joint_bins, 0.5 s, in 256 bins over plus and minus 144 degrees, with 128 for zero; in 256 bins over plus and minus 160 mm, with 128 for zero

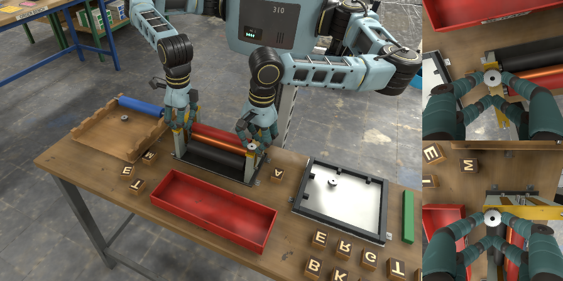R joints 102 27 -103 87 -79 83 56, 509 -94 963, 0 0 -100, -100 -4 0, 19, tips 19 -18 131, 19 18 131, -19 5 127, -19 -6 127. L joints 85 35 -81 96 -93 96 -41, 488 121 962, 0 0 -100, -20 -98 0, 19, tips 18 17 131, 19 -18 131, -19 -6 127, -19 5 127. Torso joints 678. Base. Camera 1025 273 1469, -65 -35 -67, -46 89 -1

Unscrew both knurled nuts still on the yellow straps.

126 132 131 133 126 130 74 11 128 128 128 128 128 128 128 128 128 128 128 128 127 124 129 124 127 129 182 11 128 128 128 128 128 128 128 128 128 128 128 128 128 128 128 128
